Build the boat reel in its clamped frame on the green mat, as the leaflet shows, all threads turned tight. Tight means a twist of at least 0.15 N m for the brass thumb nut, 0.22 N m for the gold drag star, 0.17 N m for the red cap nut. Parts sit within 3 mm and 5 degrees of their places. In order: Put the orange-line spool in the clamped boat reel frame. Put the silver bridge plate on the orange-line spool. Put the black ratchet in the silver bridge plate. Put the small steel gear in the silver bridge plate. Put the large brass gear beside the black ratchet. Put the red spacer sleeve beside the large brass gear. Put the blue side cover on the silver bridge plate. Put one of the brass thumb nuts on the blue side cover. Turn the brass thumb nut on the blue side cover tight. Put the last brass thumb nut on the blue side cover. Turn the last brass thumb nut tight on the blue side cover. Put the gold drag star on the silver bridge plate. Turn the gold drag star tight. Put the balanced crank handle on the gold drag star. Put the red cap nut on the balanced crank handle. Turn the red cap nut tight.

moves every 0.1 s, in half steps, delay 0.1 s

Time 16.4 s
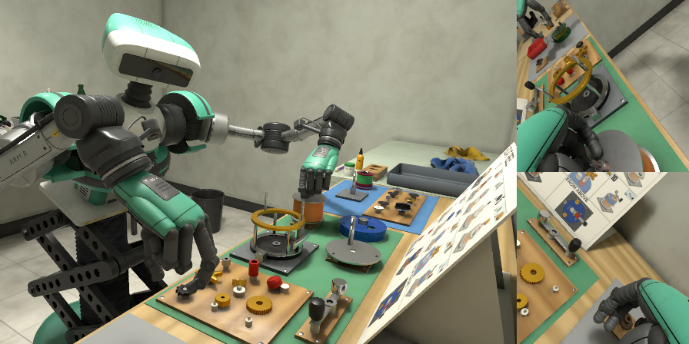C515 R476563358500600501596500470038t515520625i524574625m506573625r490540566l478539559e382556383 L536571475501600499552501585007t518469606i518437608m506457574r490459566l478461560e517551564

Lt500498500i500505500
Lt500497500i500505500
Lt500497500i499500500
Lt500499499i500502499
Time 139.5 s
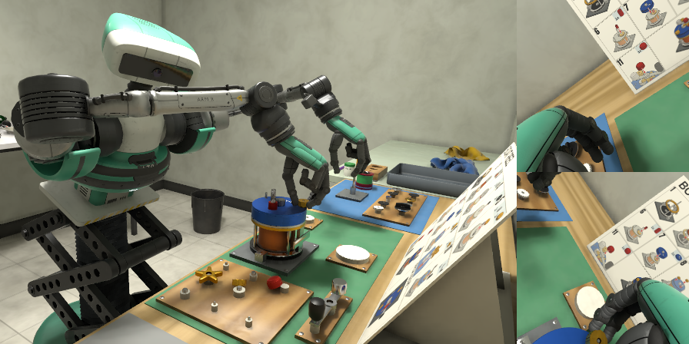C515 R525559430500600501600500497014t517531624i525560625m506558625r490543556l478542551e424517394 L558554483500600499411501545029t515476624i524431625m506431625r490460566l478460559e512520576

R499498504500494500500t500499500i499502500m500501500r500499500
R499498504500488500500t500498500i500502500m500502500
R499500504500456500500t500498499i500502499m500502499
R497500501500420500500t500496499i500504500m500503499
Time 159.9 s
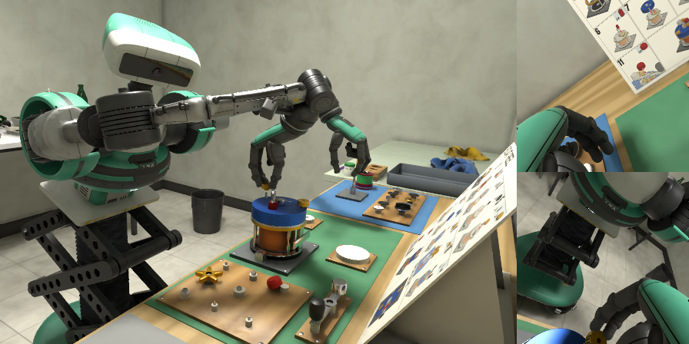C515 R507554442505600505433500574015t515532624i524562625m506562625r489543556l478542551e445522412 L558554483501600499411501545029t515476624i524431625m506431625r490460566l478460559e512520576

hold
R501502498494500500500
R501504498490500498500
R501506503
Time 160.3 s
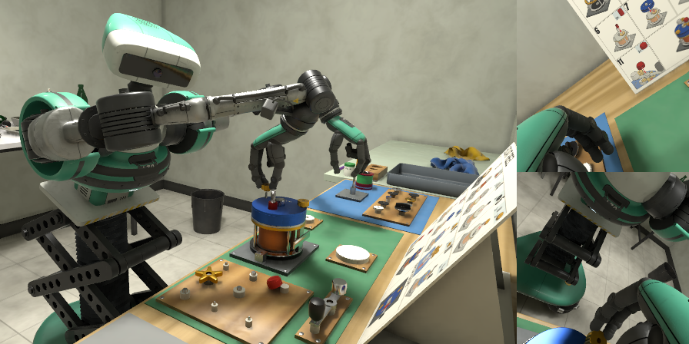C515 R507555441505600502433502574015t515532624i524562625m506562625r489543556l478542551e445522412 L558554483500600499411501545029t515476624i524431625m506431625r490460566l478460559e512520576

R500508504
R499510504498500499500
R497510501
R500510500
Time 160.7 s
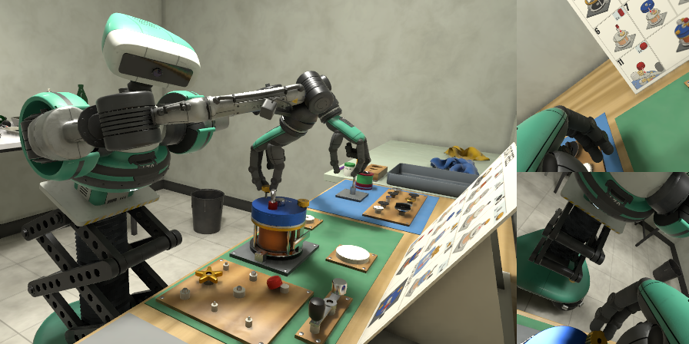C515 R507556442506600500433504574015t515531624i524561625m506561624r489543556l478542551e445522412 L558554483501600499411501545029t515476624i524431625m506431625r490460566l478460559e512520576

Rt502516495m500495499
hold
R500508500
hold
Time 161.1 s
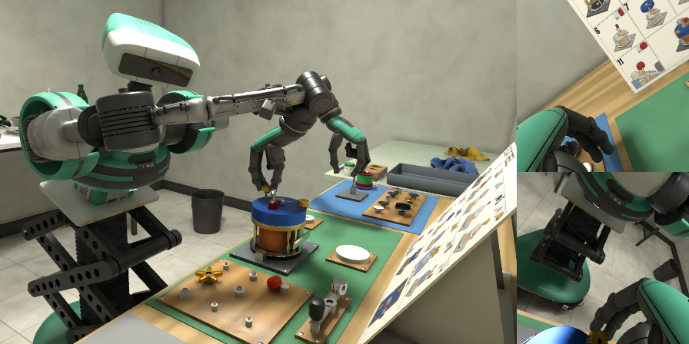C515 R507556442506600500433504574015t514531624i524561625m506561624r489543556l478542551e445522412 L558554483501600499411501545029t515476624i524431625m506431625r490460566l478460559e512520576

R500506500
R499504497
R501504498
hold
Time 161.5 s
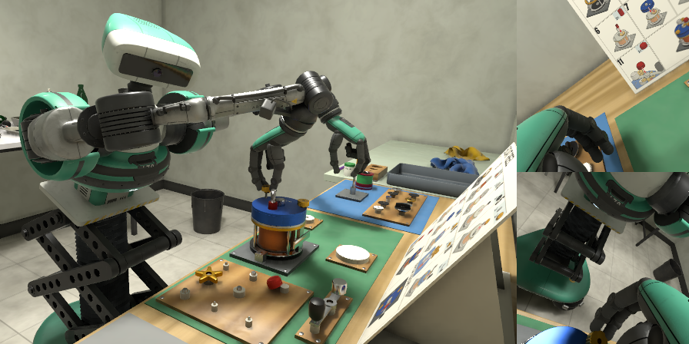C515 R507556442506600500433504574015t514531624i524561625m506561625r489543556l478542551e445522412 L558554483500600499411501545029t515476624i524431625m506431625r490460566l478460559e512520576

R502504501
hold
R502504501
R499504502
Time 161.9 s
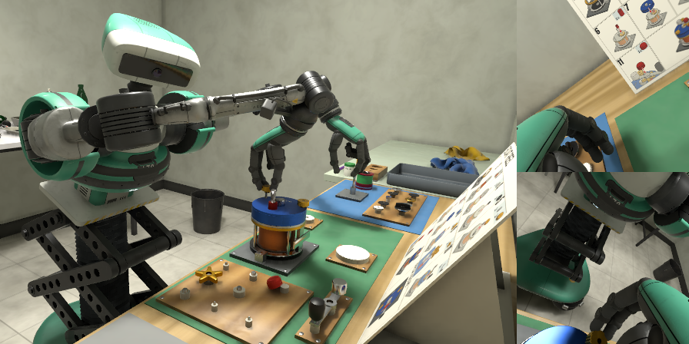C515 R507556442506600500433504574015t514531624i524561625m506561625r489543556l478542551e445522412 L558554483501600499411501545029t515476624i524431625m506431625r490460566l478460559e512520576

hold
R497504501
hold
R498504499
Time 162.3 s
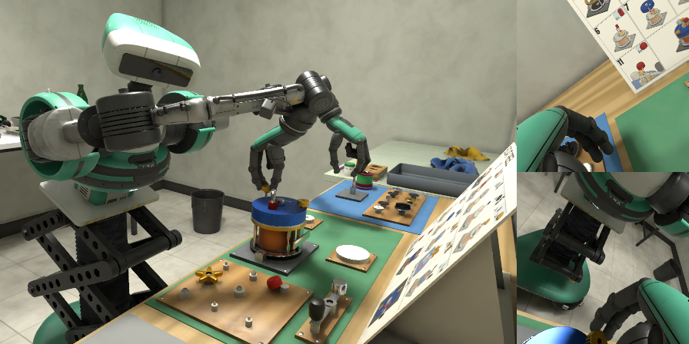C515 R507556442506600499433504574015t514531624i524561625m506561625r489543556l478542551e445522412 L558554483501600499411501545029t515476624i524431625m506431625r490460566l478460559e512520576

R499504497
Rt503513496i498492497m500495498
R501500498t502511497i498493498m501496499
R502500501
